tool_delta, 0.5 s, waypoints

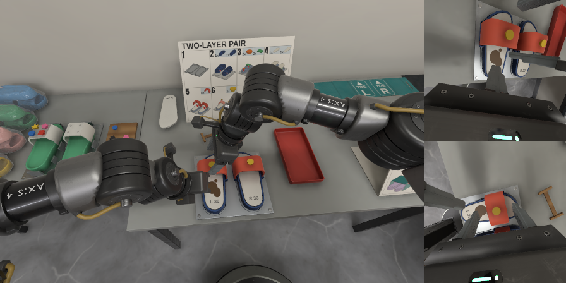R -2 516 285, -34 94 -3, -8 0 100, 72. L -31 529 203, 35 89 28, 93 -36 -3, 0. Base. Camera 640, 0 83 56, 100 0 0

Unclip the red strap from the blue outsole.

R484500545500500500500 L485512561
